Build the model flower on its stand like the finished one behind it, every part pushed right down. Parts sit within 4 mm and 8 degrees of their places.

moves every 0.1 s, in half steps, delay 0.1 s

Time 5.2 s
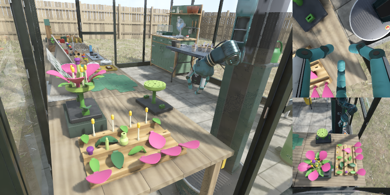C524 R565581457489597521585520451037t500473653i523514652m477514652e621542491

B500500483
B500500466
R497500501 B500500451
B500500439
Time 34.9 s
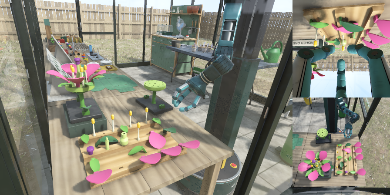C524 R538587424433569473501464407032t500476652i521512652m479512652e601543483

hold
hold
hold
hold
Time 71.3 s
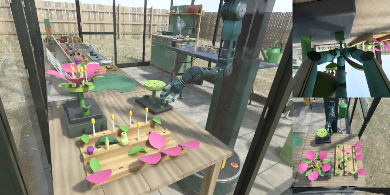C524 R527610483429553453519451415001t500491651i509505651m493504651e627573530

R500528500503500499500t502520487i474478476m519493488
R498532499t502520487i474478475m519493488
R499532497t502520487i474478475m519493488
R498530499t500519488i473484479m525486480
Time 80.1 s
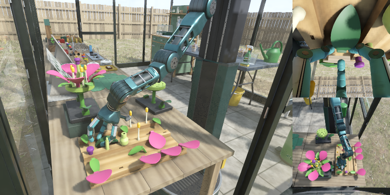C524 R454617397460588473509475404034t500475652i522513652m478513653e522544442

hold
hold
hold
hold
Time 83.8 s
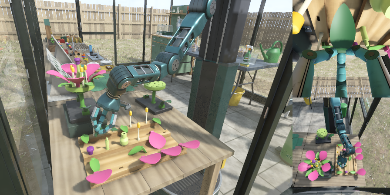C524 R455603397462589474513477403006t500484651i515509651m500500649e524546443

R531468492517476489500
R538468490519472490500
R543470486519470490500
R546476485518468492500
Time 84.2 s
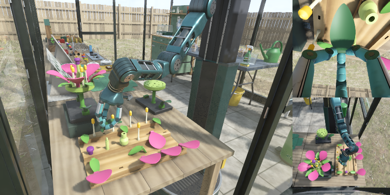C524 R462597395473594479529487405006t500484651i515509651m500500649e525545441

R547480481518468492500
R547486481518468492500
R548488479517468493500i488492493m508495494
R549492477515468493500
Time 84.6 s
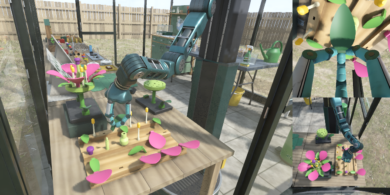C524 R472593391482597486550497414006t500484651i515509651m500500649e529545438

R548494479515468493500
R544496484515470493500
R536498490513474494500
R519498494i488492493
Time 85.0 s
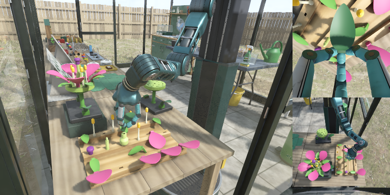C524 R481592388489599493567503425006t500484651i515509651m500500649e533545435

Ri488492493
R498500499500500500500i488492493
Ri488492493
Ri488492493
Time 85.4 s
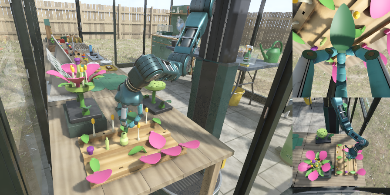C524 R484592387490599496571504430006t500484651i515509651m500500649e534545434

Ri488491493 B498500500
Ri488491493 B489500500
Ri489491493 B474500500
Ri489491493m507495494 B458500500
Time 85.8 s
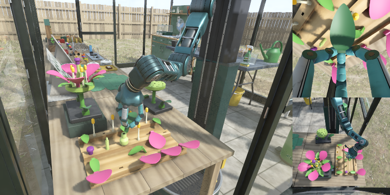C524 R484592388491599496571504430006t500484651i515509651m500500649e536545435

Ri489491493m507495494 B448500500
Ri489491494m507495495 B444500500
Ri489491494m507495495 B446500500
Ri489491494m507495495 B454500500
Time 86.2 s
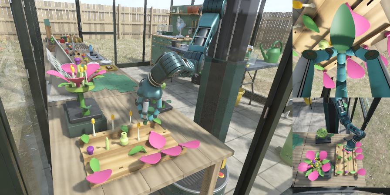C524 R504591401490599496571504430006t500484651i515509651m500500649e552545446

Ri489491493m508495495 B467500500
Ri489491493m508495495 B483500500
Ri489491493
Ri489491493
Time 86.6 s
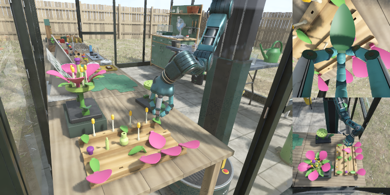C524 R515591408490599496571504430006t500484651i515509651m500500649e565545454

Ri489491493m507495494
Ri489491493m507495494
Ri489491493m507495494
Ri489491493m507495495
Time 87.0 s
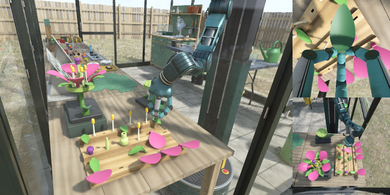C524 R513592407490599496571504430006t500484651i515509651m500500649e564545454

Ri489491493m507495495
Ri489491493m507495495
Ri489491494m507495495
Ri489491494m507495495
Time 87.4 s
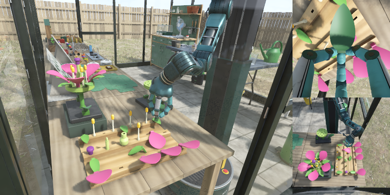C524 R513592408490599496571504430005t500484651i515508651m500500649e564545454

R504500501502496501500i489491493m507494495
R513504500507486498500i489491493m507494495
R521510501510476497500i489491493m507494495
R525514503514470497500i489491493m507494495
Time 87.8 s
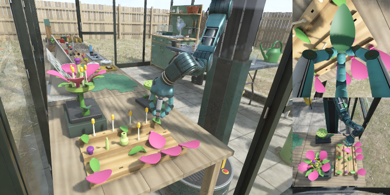C524 R515592408491600498574505433005t500484651i515509651m500500649e565545454

R524516504517468495500i489491493m507494495
R521516506517468495500i489491493m507494495
R521518507516468497500t500510496i489491493m507494495
R518518509516468497500i489491493m507494495
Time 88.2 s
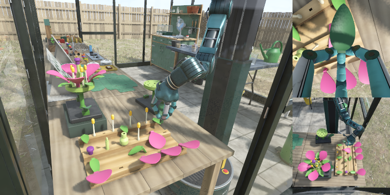C524 R520596409493599508589510455006t500484651i515509651m500500649e568548455

R518516509516470497500i489490493m507494494
R518516509516470497500i489490493m507494494
R520516509518470498500i489490493m507494494
R518516509518470498500i489490493m507494495
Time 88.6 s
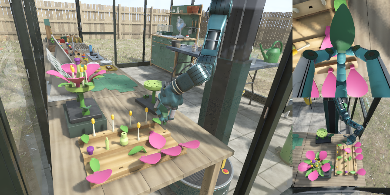C524 R524599411492598519597512477005t500484652i515509651m500500649e572550457

R516514508516474497500i489490493m507494495
R514512507511480498500i489490493m507494495
R509508505509484499500i489490493m507494494
Ri489490493m507494494
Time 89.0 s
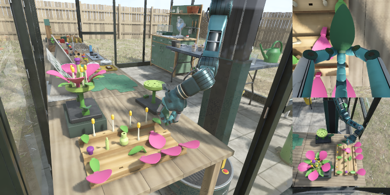C524 R527602413489596527599512496005t500484652i515509651m500500649e575553458

R502500501i489490493m507494494
Ri489490493m507494495
Ri489490493m507494495
R499506504i489490493m507494495
R493526514495498502500t500510495i489490493m507494495
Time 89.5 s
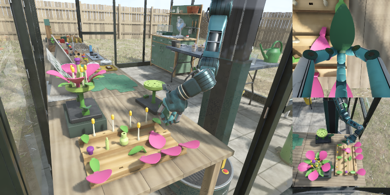C524 R527602413489595528599512499005t500484652i515509651m500500649e576553458

R490544522492496504500i489490493m507494495
R494546517493496502500i489490493m507494495
R498534506i489490493m507494495
R500518500500500500500i489490493m507494494
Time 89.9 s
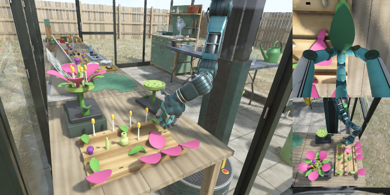C524 R526610416487596524599513500005t500484652i515509651m500500650e577557463

R501506498i489490493m507494494
Ri489490493m507494494
Ri489490493m506494495
R499500502i489490493m506494495
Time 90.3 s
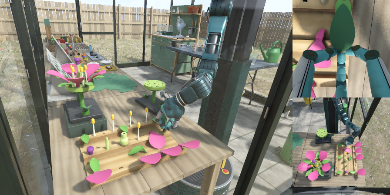C524 R526612416487596524599513500005t500484651i515509651m500500649e577557463

R500506500i489490493m506494495
R500512500i489490493m506494495
R501512498i489490493m506494495
R500510500i489490493m506494495
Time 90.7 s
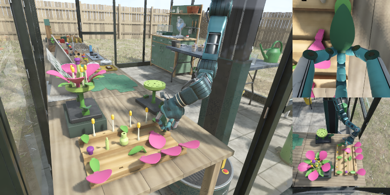C524 R526613417487596524599513500005t500484651i515509651m500500649e577557463

R500506500i489490493m506494495
Ri489490493m506494495
Ri489490493m506494495
Ri489490493m506494495
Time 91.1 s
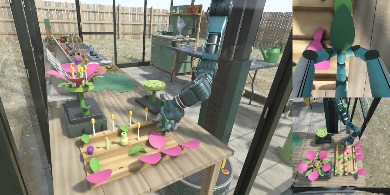C524 R526615416487596524599513500005t500484651i515509651m500500649e577557463

Ri489490493m506494495
Ri489490493m506494495
Ri489490493m506494495
R500502500i489490493m506494495
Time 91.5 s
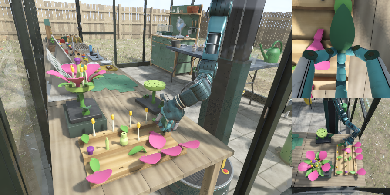C524 R526615416487596524599513500005t500484651i515509651m500500649e577557463

R500506500i489490493m506494495
R500510500i489490493m506494495
R500510500i489490493m506494495
R500508500i489490493m506494495
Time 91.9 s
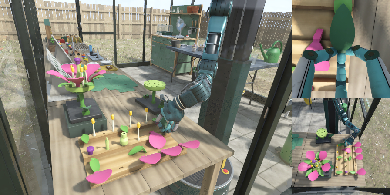C524 R526616416487596524599513500005t500484651i515509651m500500649e576557463

Ri489490493m506494495
R500502500i490490493m506494495
Ri490490493m506494495
Ri489490493m506494495
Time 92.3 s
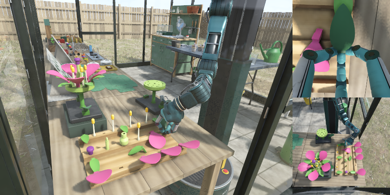C524 R526617416487596524599513500005t500484651i515509651m500500649e576557463

Ri489490494m506494496
Rt500506498i494494497m503497498
Rt500501500i499499500m501500500
Rt500499500i501500500m499500500
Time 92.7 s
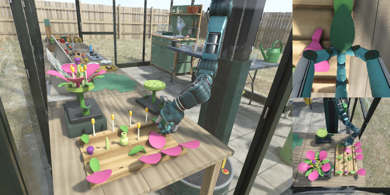C524 R526617416487596524599513500006t500484652i515509651m500500650e576557463

Rt500499499i501501499m499501499
Rt500498499i501501499m498501499
Rt500498499i502501499m497502499
Rt500493500i506503500m490506501
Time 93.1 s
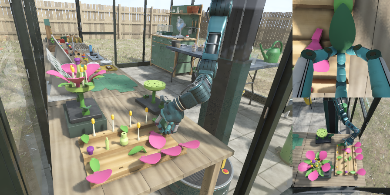C524 R526617416487596524599513500010t500482652i517510651m499501649e576557463

Ri507504501m484509503
Rt500496501i505503501m485509503
Rt500500501i501501501
Ri498499501m494503501
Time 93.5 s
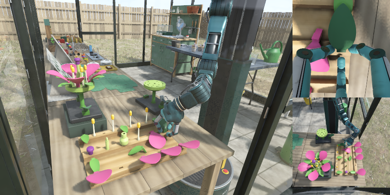C524 R526617416487596524599513500029t500475652i523513652m486508651e576557463

Ri497498501
hold
Ri498499500
R501496496
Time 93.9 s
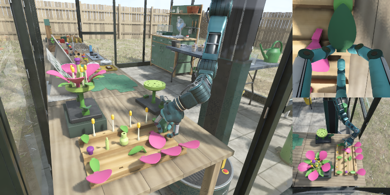C524 R526617416487596524599513500031t500476652i521512653m480511652e576557463

R505492487
R509482482499498497500
R509470486498500495500
R508456490493504495500
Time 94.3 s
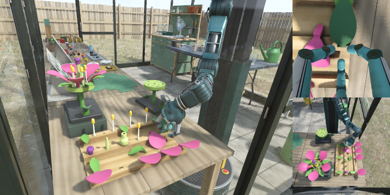C524 R527614414488596524599512501030t500476652i520512653m480512652e576556462

R507444492490512498500
R511448493486518503500
R515468493482524504500
R518490496478528503500
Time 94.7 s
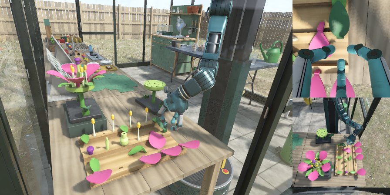C524 R529605412490598518599512492030t500476652i520512653m480512652e577556462

R519500500478528503500
R518502502478528503500
R518504504478530503500
R517506506477530504500
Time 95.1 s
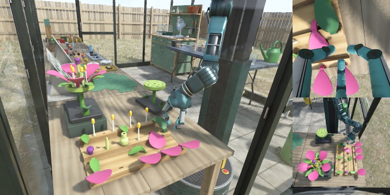C524 R533604411490599501594510468030t500476652i520512653m480512652e579559465

R518508509477530504500
R518506509477530504500
R517504511478528503500
R515506512480528503500
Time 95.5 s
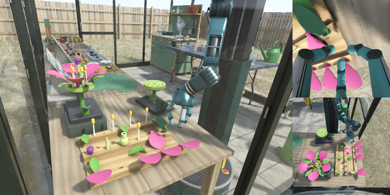C524 R537605413485598487584506446030t500476652i520512653m480512652e582563471

R512506513479530505500
R512506515479530505500
R511504517479530505500
R508504518479530505500
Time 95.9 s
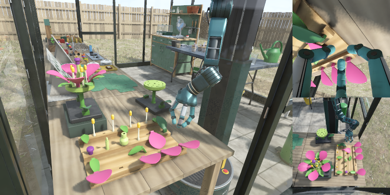C524 R539606415478594476571498429030t500476652i520512653m480512652e585566477

R506504519476528506500
R506504519476528506500
R503502520478528507500
R501502520478528507500
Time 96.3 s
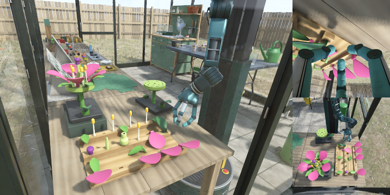C524 R541607419467588466554488417030t500476652i520512653m480512652e588569484

R500502519478528509500
R500498519478530509500
R497496520480530510500
R495498519480528510500
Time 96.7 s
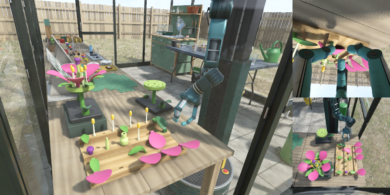C524 R540606423454580461537477410030t500476652i520512653m480512652e591571491

R489498517480526510500
R488498515482524508500
R488498510485520507500
R492498505490514505500
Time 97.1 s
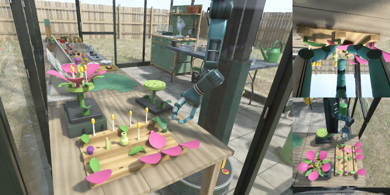C524 R538605427442571460522466409030t500476652i520512653m480512652e592572496

hold
hold
hold
R483526489501502498500t500502500i499499500m501500500
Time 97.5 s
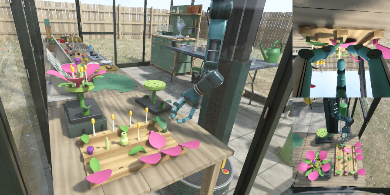C524 R537605427439568460518463409030t500476652i520512653m480512652e592572496

R466548477503504499500t500505498i493496497m506497498
R455548471t500502500i498499500m501499500
R458534470t500503499i495497498m504498499
R465522474t500508497i490494495m510494495
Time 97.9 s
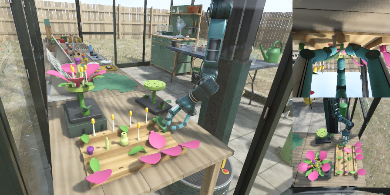C524 R530613422438569462516464408023t500480652i517510652m483510651e590571491

R475514482t500501500i499499500m501500500
R488506493t500506498i493496497m507496497
R496502499t500496503i506504504m495503504
R500500500t500497502
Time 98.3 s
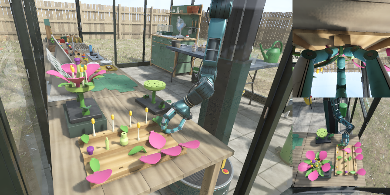C524 R525616419439569462516464408012t500484650i511507650m488507650e587569487

Ri507504503
Rt500497501i503502501
Rt500497501m499501500
hold
Rt500504501i496497500m505497500
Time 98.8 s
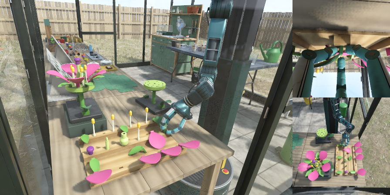C524 R525616419438569462516464408021t500482652i517510653m484510653e587569486

Rm505497500
Rt500505500i495497500
Rt500506500i495497500m505497500
Rt500506500i495497500m501499500
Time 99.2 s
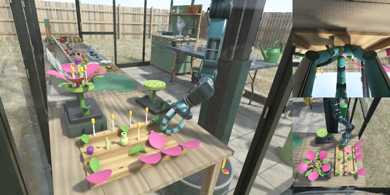C524 R525616419439569462516464408012t500486653i513507653m487507653e587569487

Rt500501500i495497500
Rt500504498i496497498m506496497
Rt500510494i488493492m515491491
Rt500514492i485491489m518490489
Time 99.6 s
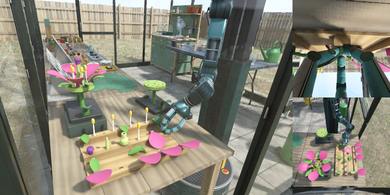C524 R525616419439569462516464408008t500488653i510506653m489507653e587569487

Rm515491491
R500496500t500514493m513492492
R502484501t500514493m513492492
R502468501i486491491m513492492
R501456503t500515492i486491490m513492492
